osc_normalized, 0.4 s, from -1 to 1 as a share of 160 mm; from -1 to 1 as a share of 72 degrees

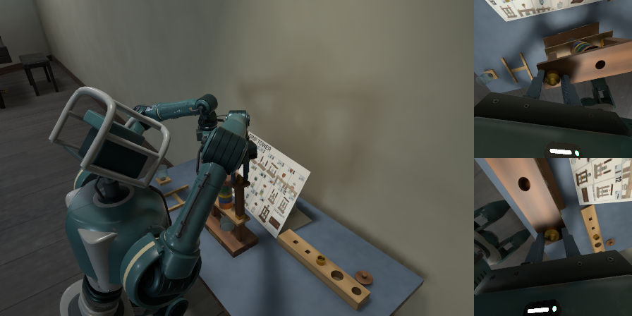R 425 -13 322, 0 0 -100, 97 -26 0, 34. L 427 169 319, 0 1 -100, -48 -88 -1, 35. Base. Camera -98 -717 924, 51 69 -51, 80 -60 -3

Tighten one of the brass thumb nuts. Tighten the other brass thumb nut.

[-0.002, 0.000, 0.004, 0.001, -0.003, 0.327, 0.37, -0.001, 0.001, 0.002, 0.000, 0.000, 0.322, 0.37, 0.000, 0.000, 0.000]
